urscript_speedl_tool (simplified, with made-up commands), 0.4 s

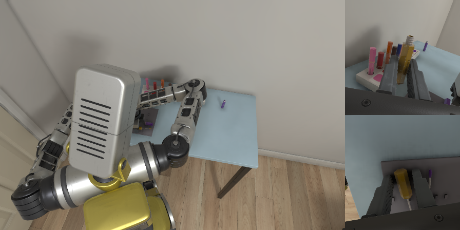R -156 982 560, 0 100 0, 1 0 100, 30. L -219 850 711, 94 0 34, 34 0 -94, 15. Base. Camera 999, 3 84 55, 100 -3 0

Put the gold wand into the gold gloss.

right: speedl(in_tool([0.002, -0.001, -0.004, 0.00, 0.00, 0.00]), a=5)
right: rq_move(255)
left: speedl(in_tool([0.000, 0.000, 0.000, 0.00, 0.00, 0.00]), a=5)
left: rq_move(255)
set_base([0.000, 0.000, 0.000])
